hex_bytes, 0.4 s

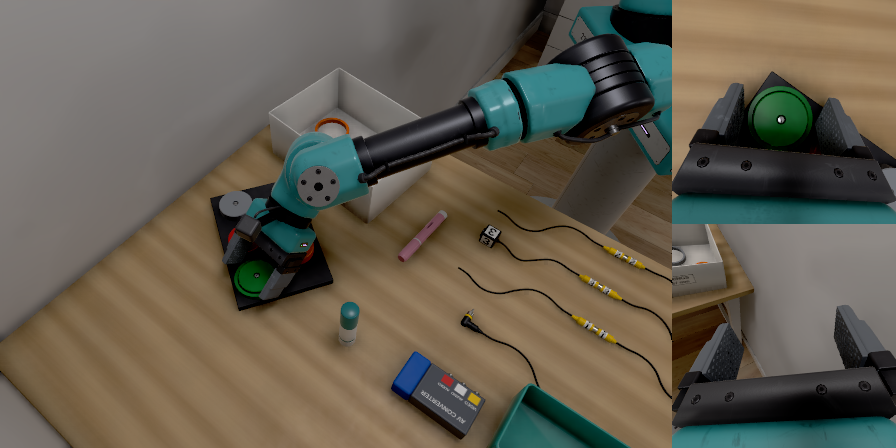R 210 404 972, -88 42 -22, -41 -42 81, 94. L -107 636 366, -49 71 -51, -72 1 70, 74. Camera 677, 2 81 58, 100 -3 0

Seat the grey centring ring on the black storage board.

8008008008008008000008438097B4800800800241
